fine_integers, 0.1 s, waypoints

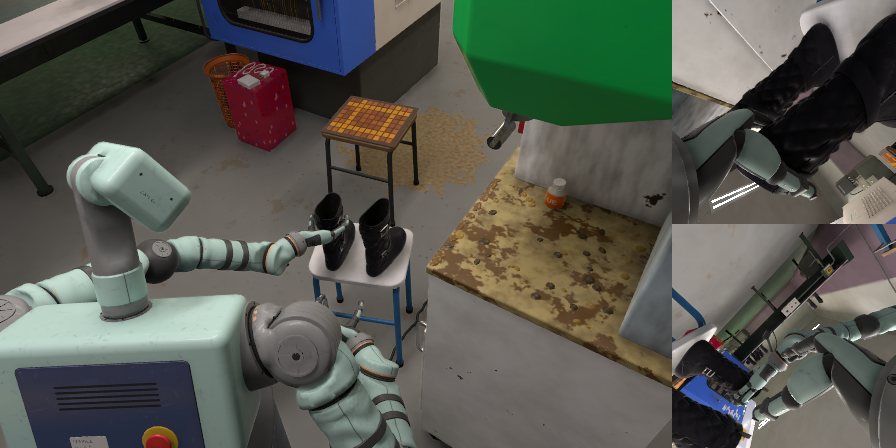R 453 -269 565, 99 -13 0, 13 99 7, 75, tips 13 -5 104, 18 81 107, 4 84 105. L 701 -239 597, 97 -23 -6, 23 97 0, 81, tips 13 7 104, 18 -89 104, 3 -86 105. Camera -232 -350 1509, 71 7 -71, 0 -100 -10
45253,-26932,56464,1565,15613,-485,7497,1272,-541,10433,1756,8072,10670,351,8360,10525,70060,-23946,59694,1922,16179,-1827,8060,1291,685,10419,1784,-8930,10416,347,-8611,10522

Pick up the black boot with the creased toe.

45199,-26958,56527,1569,15613,-487,7492,1277,-605,10393,1783,8416,10491,350,8430,10529,70089,-23989,59662,1909,16179,-1865,7617,1291,85,10419,1782,-8900,10427,347,-8111,10522
